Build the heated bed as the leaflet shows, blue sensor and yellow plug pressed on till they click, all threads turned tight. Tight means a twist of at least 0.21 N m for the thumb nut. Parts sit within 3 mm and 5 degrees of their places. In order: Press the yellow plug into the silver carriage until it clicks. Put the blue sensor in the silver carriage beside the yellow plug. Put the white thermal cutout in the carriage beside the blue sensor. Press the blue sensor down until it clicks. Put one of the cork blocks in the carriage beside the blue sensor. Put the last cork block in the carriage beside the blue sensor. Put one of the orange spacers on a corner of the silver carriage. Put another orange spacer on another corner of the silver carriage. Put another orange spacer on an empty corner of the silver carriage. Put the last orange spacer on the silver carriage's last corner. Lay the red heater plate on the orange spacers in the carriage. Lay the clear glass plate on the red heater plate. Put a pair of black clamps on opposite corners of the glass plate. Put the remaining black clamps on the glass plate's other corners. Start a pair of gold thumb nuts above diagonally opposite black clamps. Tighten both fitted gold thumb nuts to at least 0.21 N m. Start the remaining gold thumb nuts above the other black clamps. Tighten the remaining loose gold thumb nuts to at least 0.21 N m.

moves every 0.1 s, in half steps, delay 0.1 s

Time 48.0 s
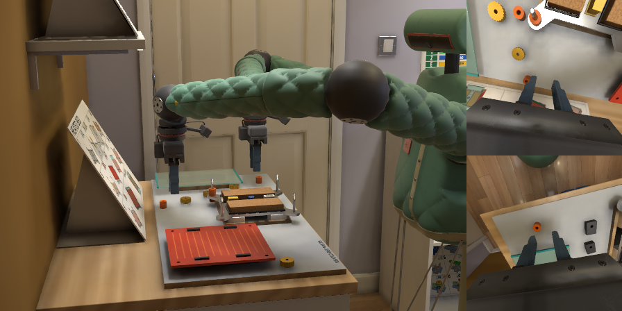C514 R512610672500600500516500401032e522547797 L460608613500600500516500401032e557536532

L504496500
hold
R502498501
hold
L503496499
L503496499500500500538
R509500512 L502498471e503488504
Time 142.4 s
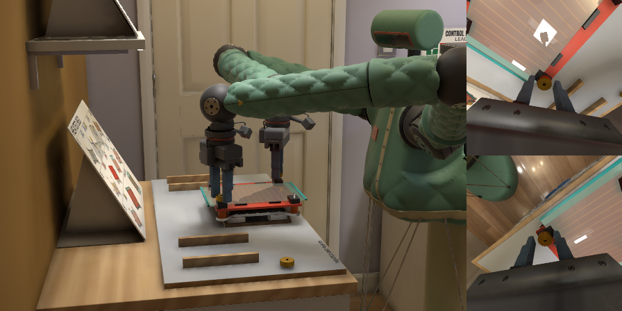C514 R525605633500600500498500400038e497542756 L490605584500600500573500431037e608529543

R503498502500386500500 L503496502500386500500
R502498501500386500500e492540491 L502496501500386500500
R501496503500386500500 L502496501500386500500
R501496503500384500500 L503496504500384500500e487476515
R503498502500386500500 L503494504499386502500
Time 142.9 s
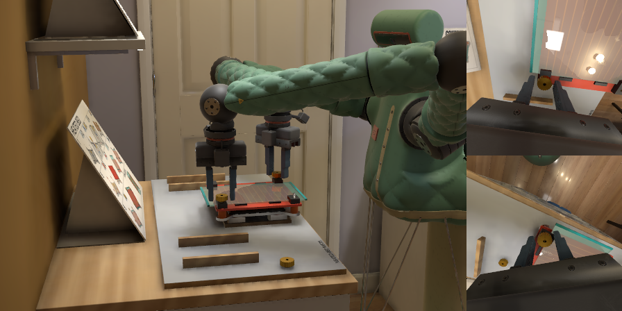C514 R525605633500600500586500448038e495551756 L490605584500600500596500528037e608522546

R503498502500384500500 L503494504500384500500
R501496503500416500500 L502496501500414500500
R501496503500460500500 L502496501500460500500
R502498501
hold
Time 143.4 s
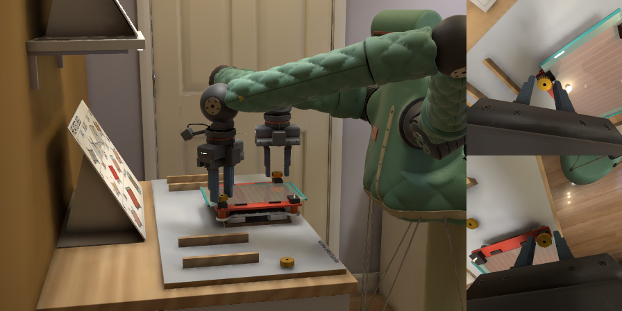C514 R525605633500600500600500506038e494557755 L490605584500600500562500578037e608517549

hold
hold
hold
L502496505
hold
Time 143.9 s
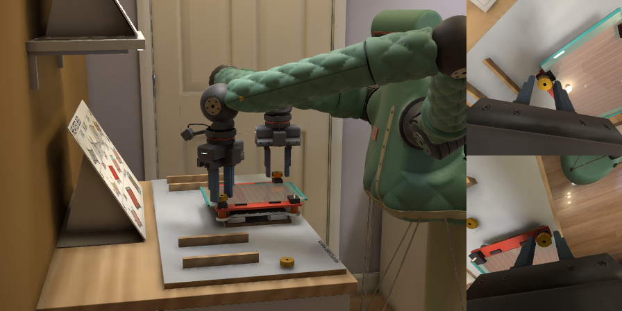C514 R525605633500600500600500506038e494557755 L490605584500600500563500578037e608517549

hold
R503496502500502500463 L502496501500500500463
R503496502500508500500e501498494 L502496501500506500500
R501498503500520500500 L502496501500522500500e484516496
R503498504500556500500 L502496501499558502500
R503498504500592500500 L502496501499592502500
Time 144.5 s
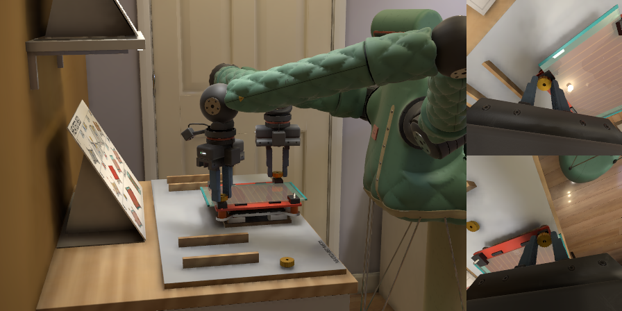C514 R525605633500600500600500494027e495554755 L490605584500600501572500569026e608519548

R503498504500610500500 L502496501499608502500e486538485
R501498503500614500500 L502496501499612502500
R501498503500614500500e507472495 L502496501499612502500
R500498504502614501500 L502496501499614502500
R500498504502614501500 L502496501500614500500e487532490
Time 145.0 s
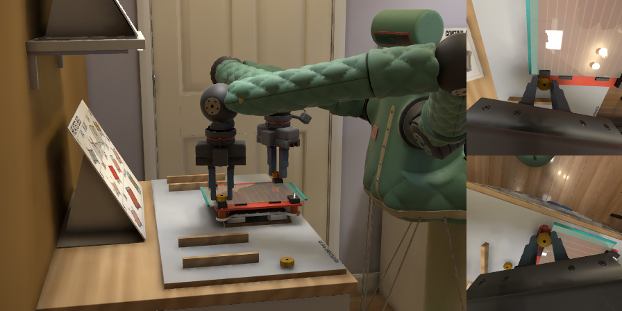C514 R525605633500600500549500413027e496546756 L490605584500600500597500477026e609527544

R500498504502612501500 L502496501500612500500
R500498504502612501500e511468492 L502496501500612500500
R499498506502614501500 L502496501499612502500
R499498506502614501500 L502496501499612502500e489528491
R501498507502612501500 L502496501500610500500
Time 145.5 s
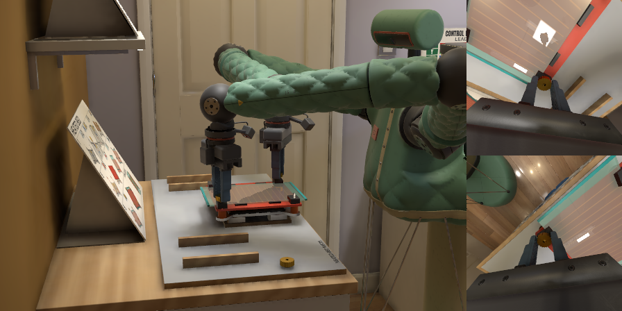C514 R525605632501600499449500414027e499536756 L490605584500600500529500404026e608533541

R501498507502612501500e518462489 L502496501500612500500
R501498507502614501500 L502498501500612500500
R502498508503616499500 L502498501500614500500
R502498508503614499500e523458483 L501498503500614500500e487522495
R502498508504614500500 L501498503500612500500
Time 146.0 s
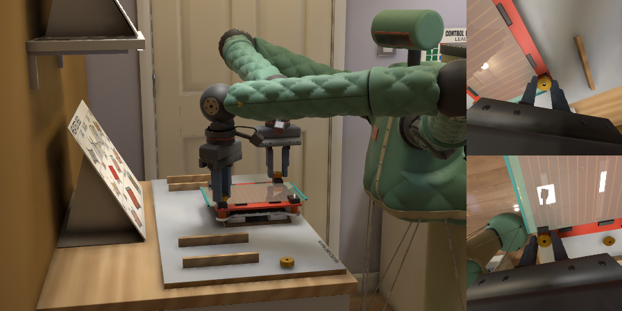C514 R525605632500600499400500500027e505524755 L490605584500600500432500427026e608538540

R502498508504612500500 L502498501500610500500
R504498509503614499500 L502498501500612500500
R505498507502614501500e532452479 L501498503500614500500e489520496
R505498507502614501500e540448474 L501498503500614500500
R505498507503614499500e541450472 L502498501500614500500
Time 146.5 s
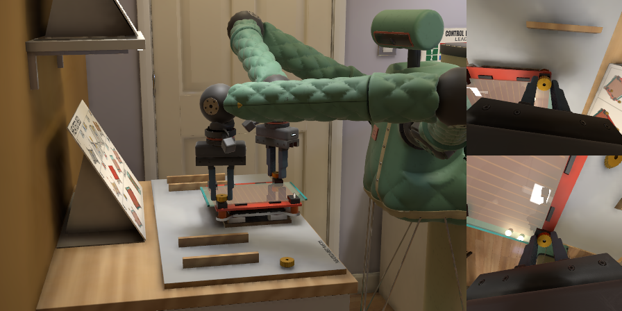C514 R525605632500600499450501586027e514509753 L490605584500600500402500522026e608542538

R505498507503612499500 L501498503500610500500
R506498506503612499500 L501498503500612500500
R506498506503614499500 L501498503500614500500e489514499
R504498505502612501500 L501498503500612500500
R504498505503612499500 L501498503500610500500
